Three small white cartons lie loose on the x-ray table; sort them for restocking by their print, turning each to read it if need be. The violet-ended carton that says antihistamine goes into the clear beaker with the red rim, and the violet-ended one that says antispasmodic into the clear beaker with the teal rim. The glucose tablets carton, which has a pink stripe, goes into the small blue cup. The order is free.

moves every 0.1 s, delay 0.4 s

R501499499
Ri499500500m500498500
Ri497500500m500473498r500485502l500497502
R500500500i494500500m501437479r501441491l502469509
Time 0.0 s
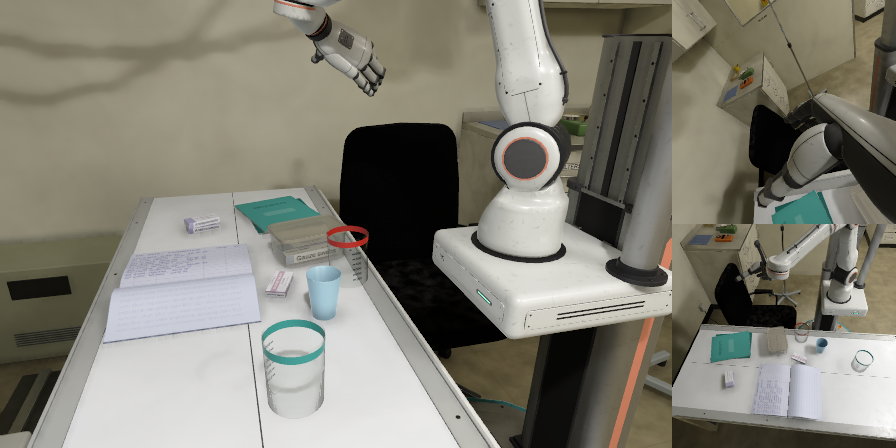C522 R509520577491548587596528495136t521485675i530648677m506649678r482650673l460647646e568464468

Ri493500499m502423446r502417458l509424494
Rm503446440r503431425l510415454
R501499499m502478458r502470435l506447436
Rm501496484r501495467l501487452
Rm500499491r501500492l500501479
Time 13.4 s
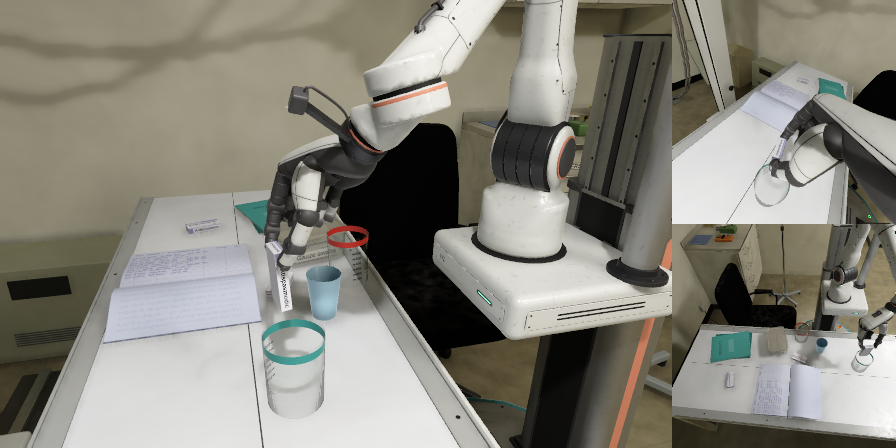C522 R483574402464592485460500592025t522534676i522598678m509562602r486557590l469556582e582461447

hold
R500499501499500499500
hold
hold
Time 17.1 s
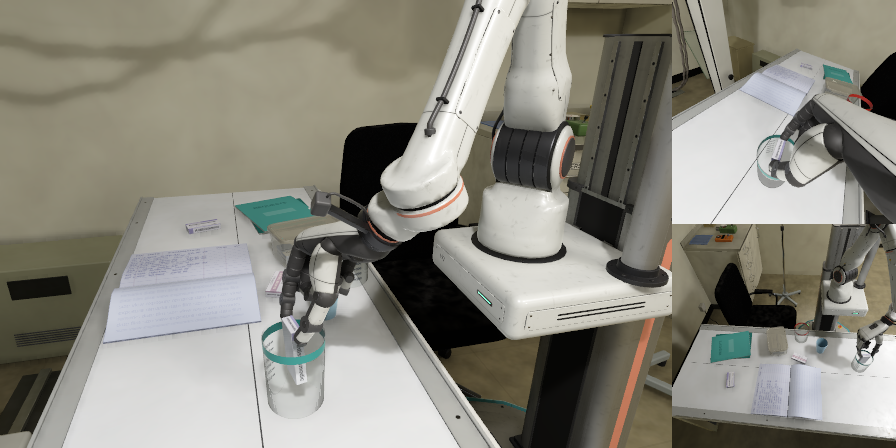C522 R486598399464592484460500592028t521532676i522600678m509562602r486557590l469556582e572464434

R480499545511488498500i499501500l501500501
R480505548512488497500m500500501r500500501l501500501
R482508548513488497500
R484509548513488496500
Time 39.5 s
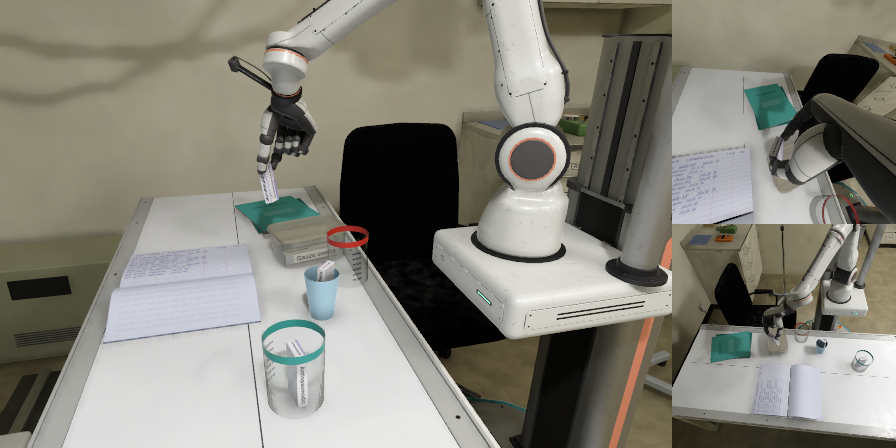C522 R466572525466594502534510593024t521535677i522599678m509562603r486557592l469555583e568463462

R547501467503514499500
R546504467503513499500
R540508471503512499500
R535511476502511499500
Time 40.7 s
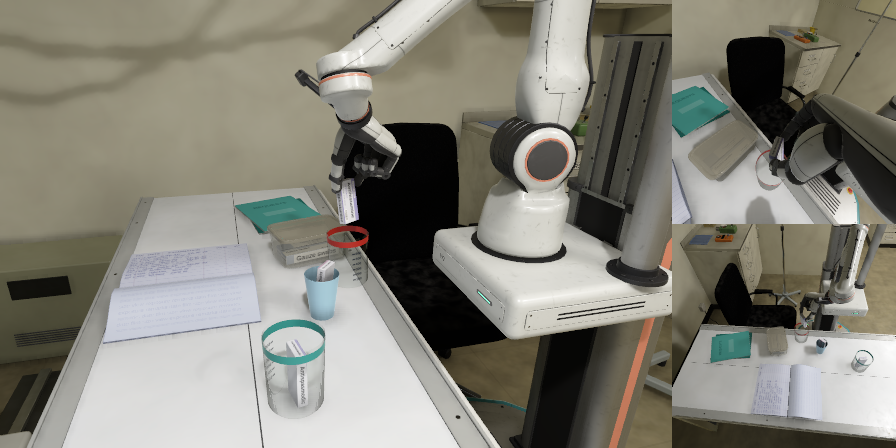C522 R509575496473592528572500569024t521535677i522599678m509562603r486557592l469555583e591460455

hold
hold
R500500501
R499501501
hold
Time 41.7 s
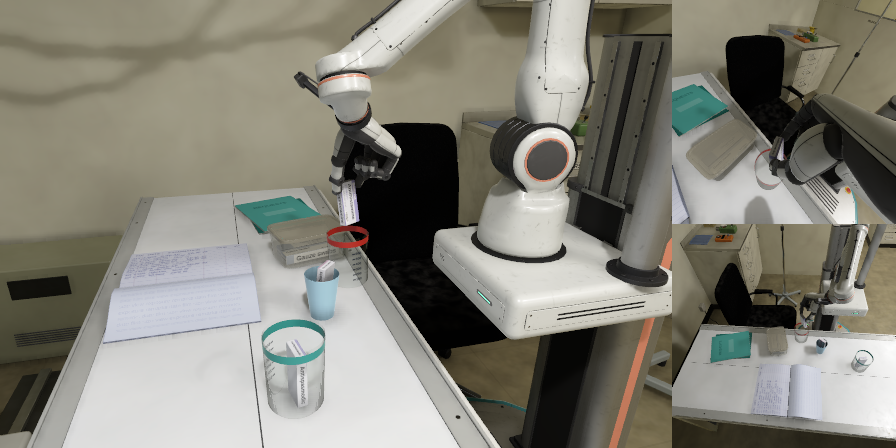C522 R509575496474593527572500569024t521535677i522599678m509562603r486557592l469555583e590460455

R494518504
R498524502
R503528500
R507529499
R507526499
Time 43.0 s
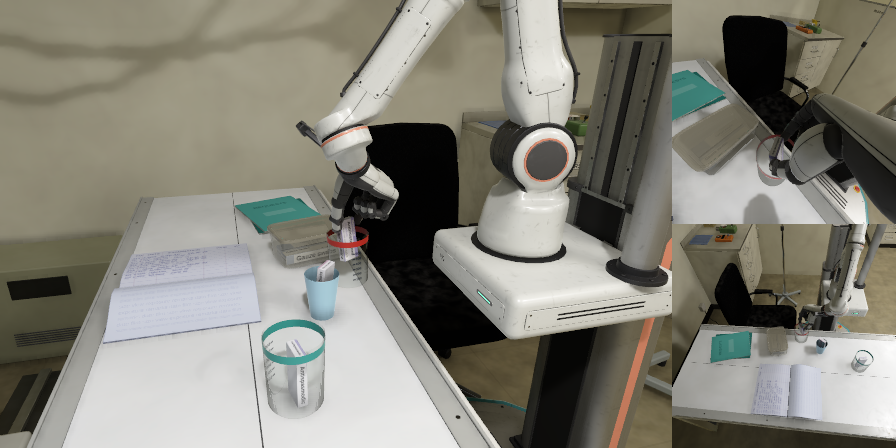C522 R508599497474593527572500569024t521535677i522599678m509562603r486557592l469555583e570462454

hold
R500498501t500501500
R500496501t500499500i500501500
R500494500t500498500i500502500
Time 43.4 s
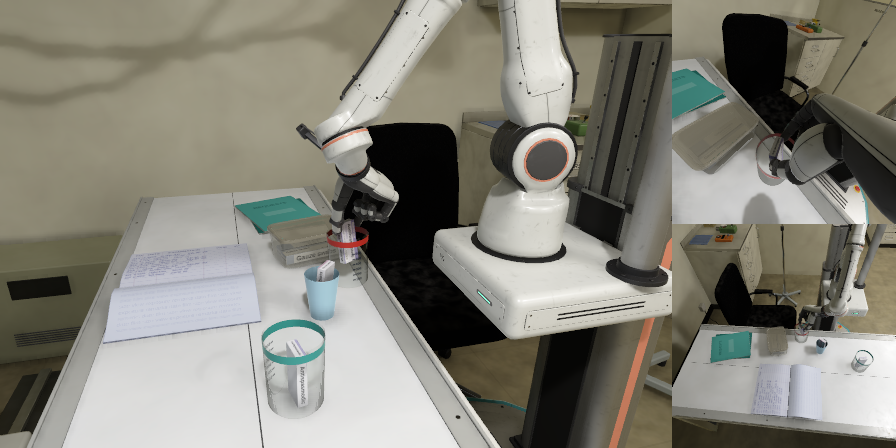C522 R509599497474593527572500569024t521535677i522599678m509562603r486557592l469555583e570462454

R500487500t500497500i500503500
R501480500t500496500i500503500
R504470499t500492500i500507500m500500502r500500501l500500501
R507463497501500501500
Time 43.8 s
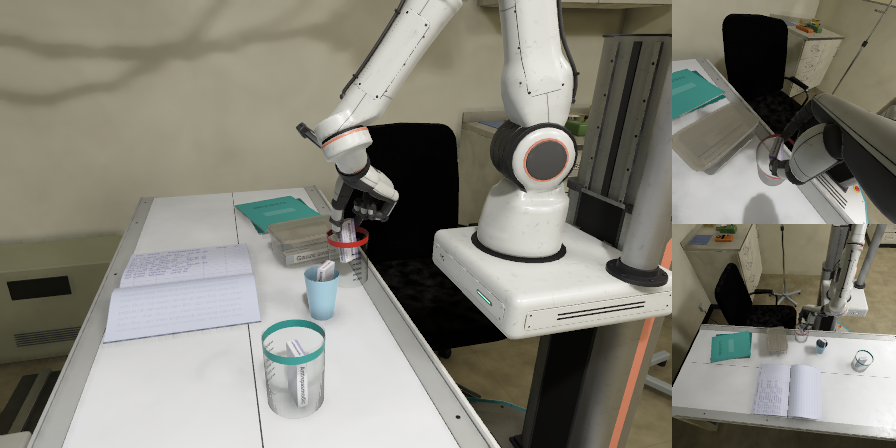C522 R509598497474593527572500569025t521534677i522600679m509562603r486557592l469555583e572462455

R515460494501499501500r500500502l501500501
R522460491i500500499m499500501l501500501
R521465490t501500500
R515471491500501499500
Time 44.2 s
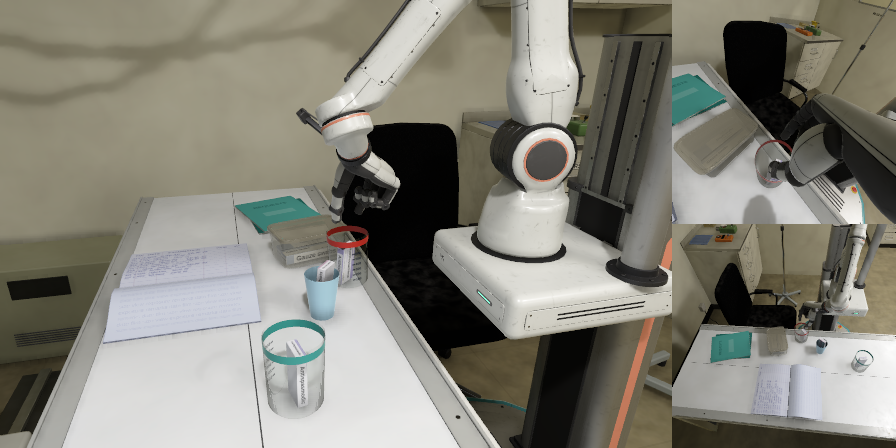C522 R510588497474593527572500569034t521528677i522606679m509562604r486557592l469555583e584460455

R509480493
R505487496500501499500
R502495498500501499500
hold
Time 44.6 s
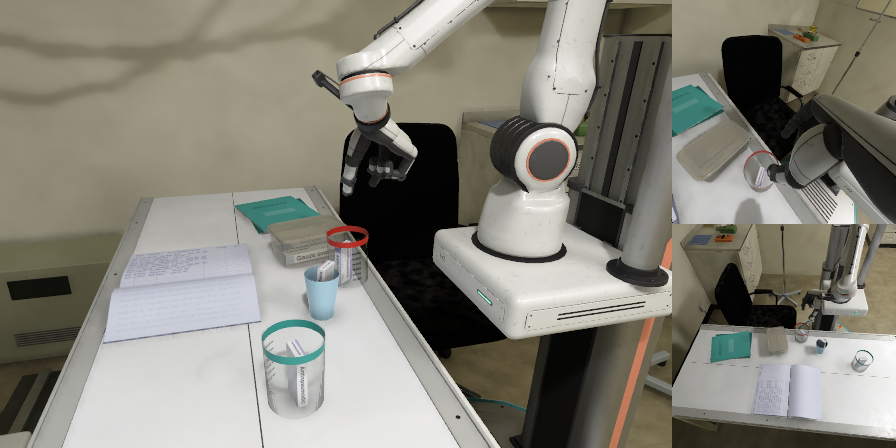C522 R518572493472592527571501570038t521525677i522607678m509562605r486557594l470555584e604462456

R500500500
hold
hold
hold
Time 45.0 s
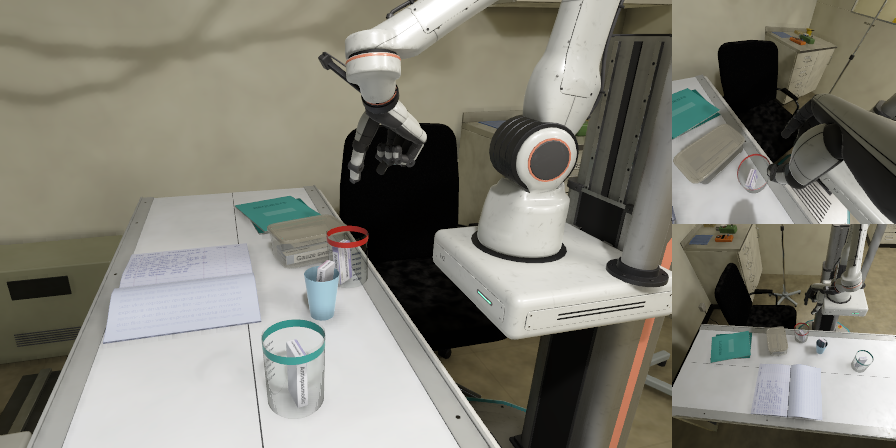C522 R520567491474593527572500569037t522525677i522607678m508562605r486557594l470555584e607462457

hold
hold
hold
hold
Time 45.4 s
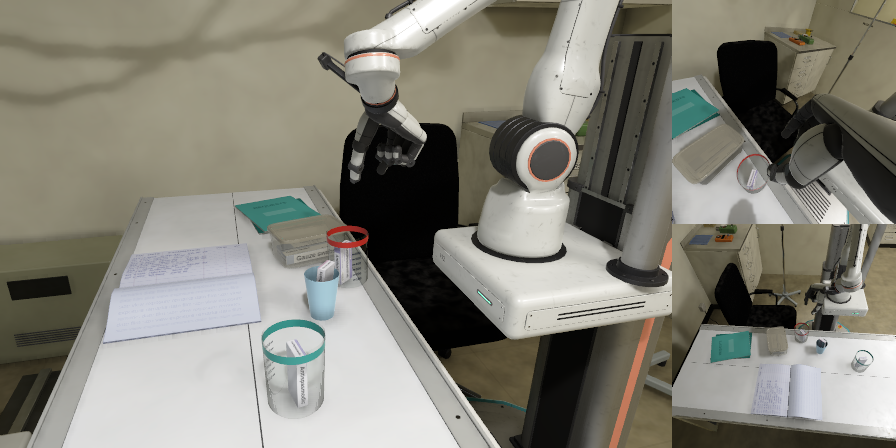C522 R520567491474593527572500569037t522525677i522607678m508562605r486557594l470555584e607462457

hold
hold
hold
hold
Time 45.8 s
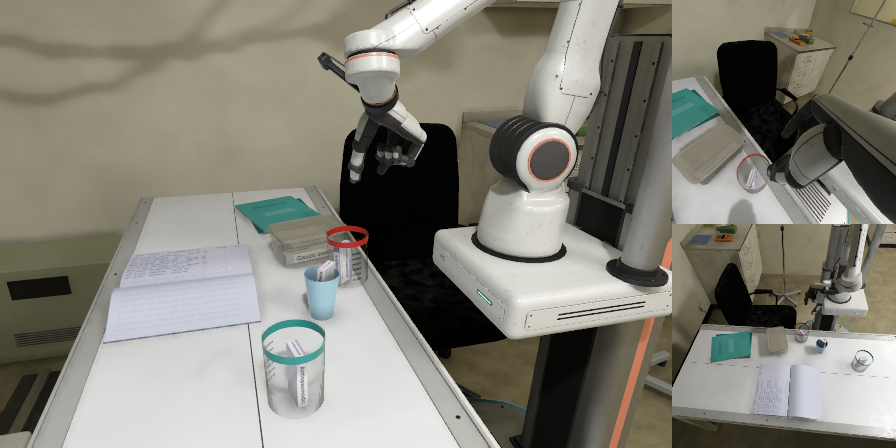C522 R520567491474593527572500569037t522525677i522607678m508562605r486557594l470555584e607462457

hold
hold
hold
hold
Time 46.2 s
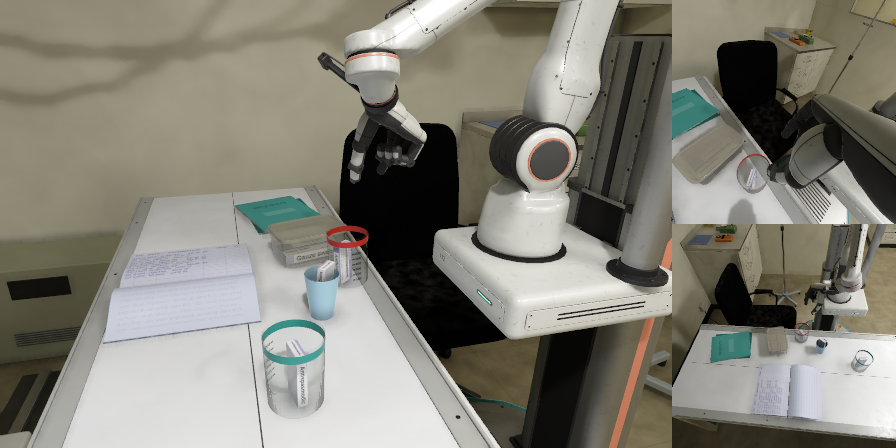C522 R520567491474593527572500569037t522525677i522607678m508562605r486557594l470555584e607462457

hold
hold
hold
hold
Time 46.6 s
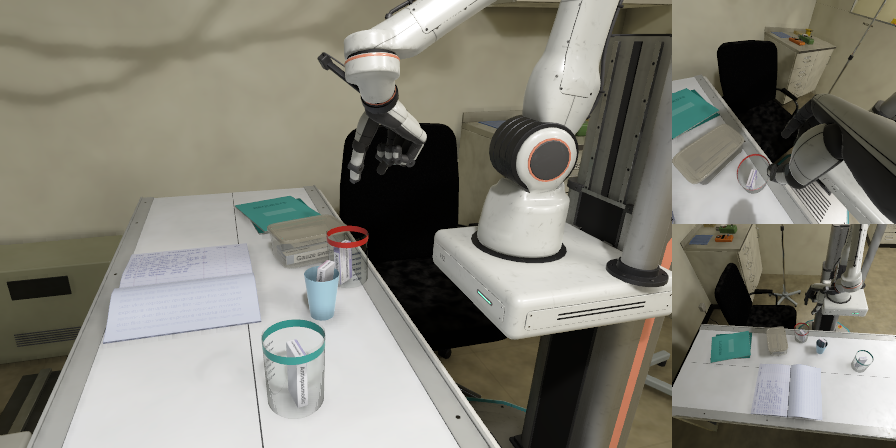C522 R520567491474593527572500569037t522525677i522607678m508562605r486557594l470555584e607462457

done
